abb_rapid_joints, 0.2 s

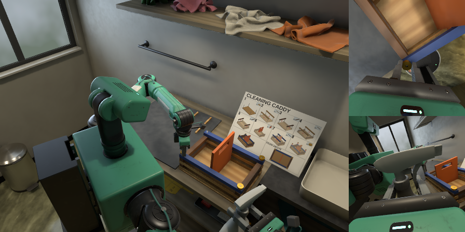R joints 73 106 -78 127 2 76 -87, 310 -321 314, -12 99 -1, 98 12 -17, 51. L joints 89 39 -86 133 -89 94 -113, 394 118 131, 1 1 -100, -44 -90 -1, 25. Torso joints 565. Base. Camera -67 -596 1000, 40 69 -61, 86 -51 -2
T_ROB_R: MoveAbsJ [72.8,106.4,-77.7,126.9,2.4,75.8,-87.0], vmax, fine, tool0;
T_ROB_R: g_MoveTo 50.9;
T_ROB_L: MoveAbsJ [88.8,39.2,-86.0,132.7,-88.9,93.5,-112.5], vmax, fine, tool0;
T_ROB_L: g_MoveTo 25.0;
Set_torso [565.2];
Set_base [0.0,0.0,0.0];

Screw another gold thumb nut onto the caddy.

T_ROB_R: MoveAbsJ [72.7,106.4,-77.7,126.9,2.3,75.8,-86.8], vmax, fine, tool0;
T_ROB_R: g_MoveTo 46.1;
T_ROB_L: MoveAbsJ [88.2,38.9,-85.3,132.5,-88.9,94.3,-141.0], vmax, fine, tool0;
T_ROB_L: g_MoveTo 0.1;
Set_base [0.0,0.1,0.0];
